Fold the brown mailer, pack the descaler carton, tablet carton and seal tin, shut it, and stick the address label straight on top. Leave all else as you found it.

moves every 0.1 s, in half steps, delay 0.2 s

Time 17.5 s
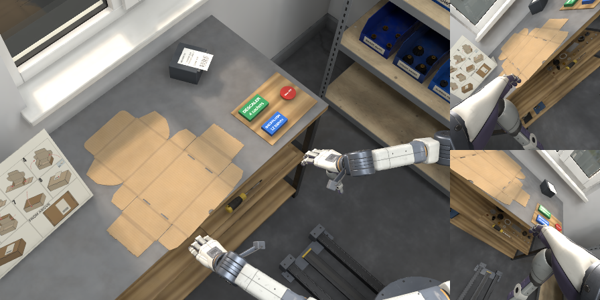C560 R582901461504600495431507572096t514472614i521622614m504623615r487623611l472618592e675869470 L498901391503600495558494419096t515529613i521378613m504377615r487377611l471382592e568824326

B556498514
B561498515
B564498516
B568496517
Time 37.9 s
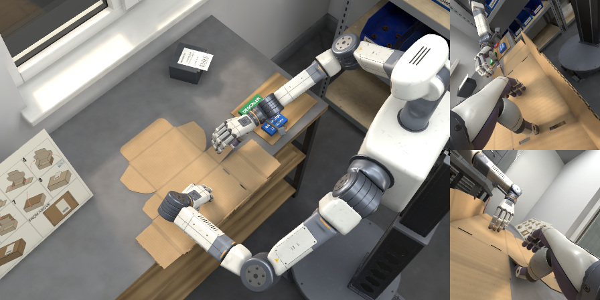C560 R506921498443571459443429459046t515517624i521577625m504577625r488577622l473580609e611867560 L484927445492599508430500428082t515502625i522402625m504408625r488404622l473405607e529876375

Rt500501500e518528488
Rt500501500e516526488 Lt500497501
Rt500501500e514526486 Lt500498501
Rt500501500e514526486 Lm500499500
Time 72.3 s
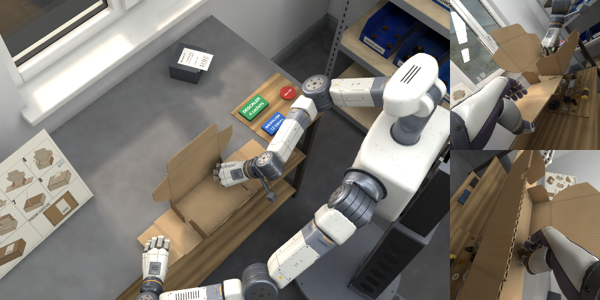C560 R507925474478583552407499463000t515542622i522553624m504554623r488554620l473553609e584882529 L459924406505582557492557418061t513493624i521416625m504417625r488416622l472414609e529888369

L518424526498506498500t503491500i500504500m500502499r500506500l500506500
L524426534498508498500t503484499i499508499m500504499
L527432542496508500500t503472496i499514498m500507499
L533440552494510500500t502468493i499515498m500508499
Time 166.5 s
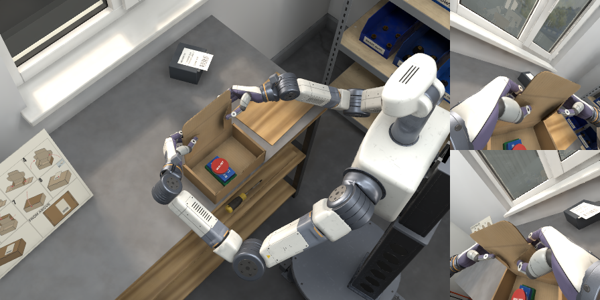C560 R506882510435534432427499569023t515530623i521566625m504569625r488567622l473569609e624911538 L481882486570534563567500426003t515459623i521442626m505442625r488441620l471444610e524895390

R478504524480500482500t502509497i500494499m500497500r500497500l500497500e477466538 L478506526480502482500
R478504526482500480500t502509498i499493499m500497500l500497500e476468532 L478508526480500480500
R478504524484500482500t501509497i499492498m500497499r500497500l500497500e476476518 L480508524480500482500
R482504520484500484500t500509497i499491497m500496499 L482506522482500484500
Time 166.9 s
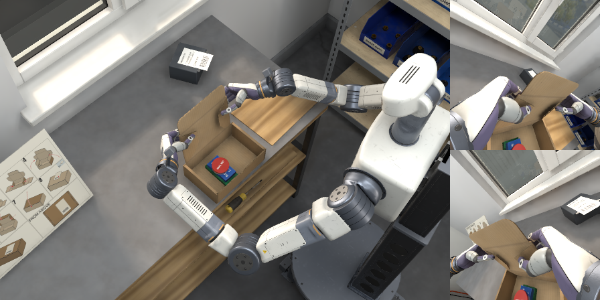C560 R503882513438533429428512569011t515537622i521563624m504564624r488563622l473565609e621907543 L478882489573533559566488426003t514460623i517442625m505442624r488442620l471445609e520891395

R488502514488500490500t500509497i500490497m500496499r500497500l500497500 L488506516488500488500
R494502508494500494500t501510497i500490497r500496498 L492504510492500494500
R498500504t501512496i500490497m500496500r500495498
Rt502514494i499489496m500496499l500499500
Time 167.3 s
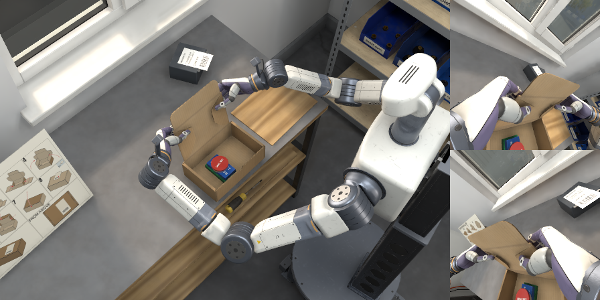C560 R499883517441532426431528566005t515540621i521560624m504561624r488560622l473562609e616903545 L474883493577531556563472428003t514460623i517443625m505443624r488442620l471444609e516886401

Rt502516494i499488496m500495499r500497499l500498500
Rt502517493i499487496m500495498
Rt502518492i500486495m500494498
Rt502520491i500485494r501496499l500498500 Lt504466481i503522490r500502500l502502500
Rt502521491i499484494m501493498
Rt503522490
Rt503524488i499483493m500492497l500498499
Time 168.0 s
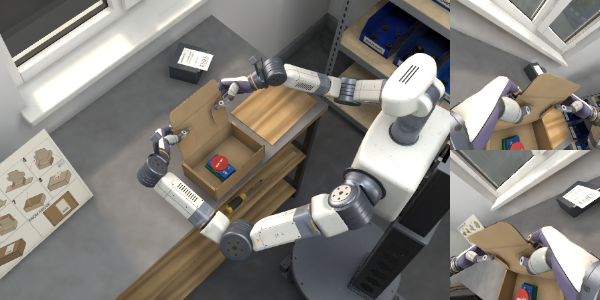C560 R499883518442532425431529566004t515540622i522558625m504559624r488559622l473558609e616903545 L474883494577532555563471428003t514460623i518443625m505443624r488442621l471444610e515885402

Rt503526488i500482493r500496498
hold
Rt503528486i498481492m501491496 Lt503466481i501521491m500512494r500503499
Rt503529485r500497499
hold
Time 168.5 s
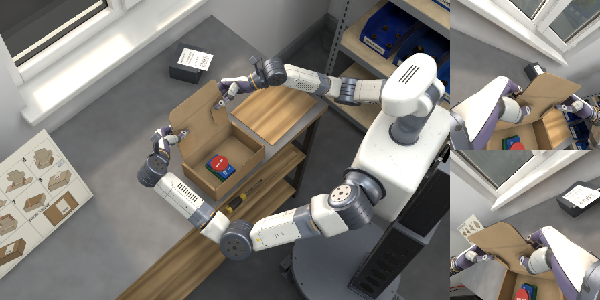C560 R499883518442532425431529566003t515540623i522558625m504558625r488558621l472557609e616903545 L474883494577532555563471428003t514460623i517443625m505442624r487442621l471444610e515885402

Rt504531484i498480491l501499500 Li503522490l502503499
Rt504531483i498479490m500490495r501496499 Lt503473487i503519492m500509496r500502499l502502499
R500502498t504532482i498478490 L500502498502504498500t501490497i501506498m500503499r500501500l501501500
L502502496504510498500t500501500i499499500m500499500r500499500l500499500
R500504498 L500502494504514500500t499503500i498497500m500497500r500496500l500497500
R498508500 L498502492504514500500t499500500i499500500m500500499r500499500l500499500
R498508500 L498500494506514500500t499501500i499499500m500499500r500498500l500497500
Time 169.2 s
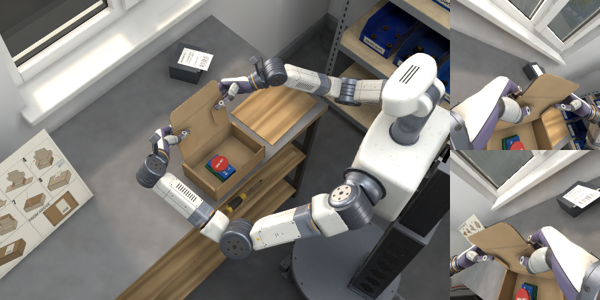C560 R499883518441532425431529566003t515540623i520557625m503558625r488558622l473558609e616903545 L474883493579530553561472426005t514462624i518442626m504442625r487442621l471444610e515885403

L498502494506516498500t500509499i499493499m501492499r500492500l499489500
L496502492504518498500t501518499i501485498m501484499r500486500l500484500
L494502492502518496500t501510500i504494499m500494500r500496500l501493500
L490500492502516496500t501517499i503490500m500489501r500489500l501488500
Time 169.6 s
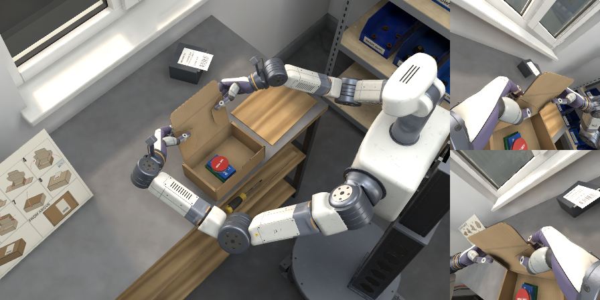C560 R499883517441531425431528566003t515540623i519557625m503558624r488558622l473558609e616903545 L474883492585528545552475418015t514467624i516436626m504437625r487438621l471439610e514883407

L488502490504516498500t502519499i502491501m500491501r500488500l501488499
L484504486504514498500t501516499i501491500l501489499
L482502480502512498500t500500501i501498500m500499500r500497500l501496499
L478498474500504500500t499493501
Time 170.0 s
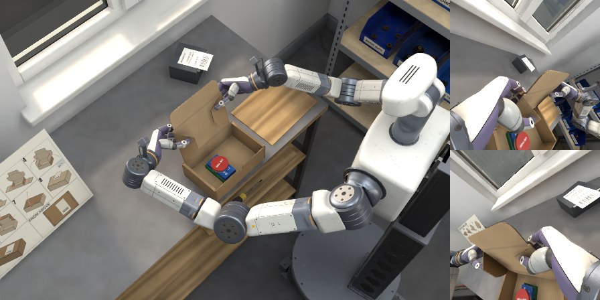C560 R499883518441531425431528566003t515540623i519557625m503558624r488558622l473558609e616903545 L473883489590525535541476412051t515488623i520422625m504422625r487423621l471422610e511877413

L472496470498494502500t500492501
L465492462496482504500
Ri500478489m501489495r500496499l499499500 L461486461496474508500t500505500i500494500m500493500r500493500l500493500
L458480475498474514500
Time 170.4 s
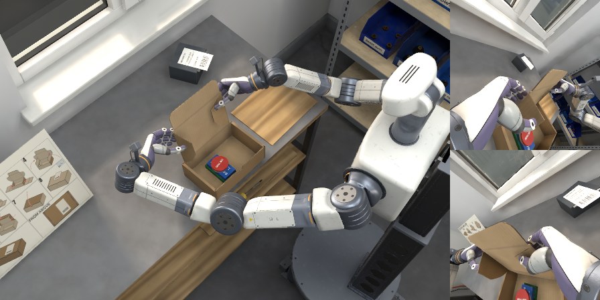C560 R499883518441531425431528566003t515540623i519557625m503558624r488558622l473558609e616903545 L468883484591525532538476411053t515488624i521420625m504420625r487420621l472418609e508871416

L458472497500478522500
Ri496479490l500498500 L460464523502482530500
L461458539502486534500
L465456548504490534500
